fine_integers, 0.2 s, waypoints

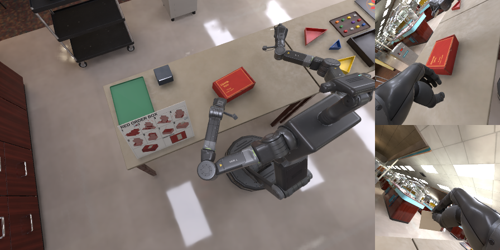R 683 -445 210, 68 -53 -50, 40 -31 87, 0, tips 14 41 124, 21 50 125, 4 54 124, -12 46 121, -27 49 109. L 378 231 171, 6 -7 -100, -64 77 -9, 20, tips 15 -29 124, 21 -64 125, 4 -65 125, -12 -65 122, -27 -67 109. Base. Camera 9 654 1309, 32 -15 -94, -51 -86 -3
68337,-44545,21019,19259,9419,5423,0,1421,4071,12385,2139,4959,12529,404,5388,12432,-1201,4574,12085,-2740,4928,10937,37777,23090,17130,-10569,29223,-1311,2006,1478,-2919,12415,2075,-6395,12519,409,-6455,12485,-1244,-6495,12169,-2729,-6732,10922,0,0,0

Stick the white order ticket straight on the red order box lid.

67831,-43767,21013,19217,9630,5571,0,1812,5534,11818,2050,4326,12258,428,4961,12209,-1211,4622,12113,-2743,4922,10937,38416,22484,17095,-10311,29310,-1251,1925,1472,-3075,12414,2073,-6248,12519,409,-6308,12484,-1245,-6343,12171,-2731,-6575,10922,3,0,5
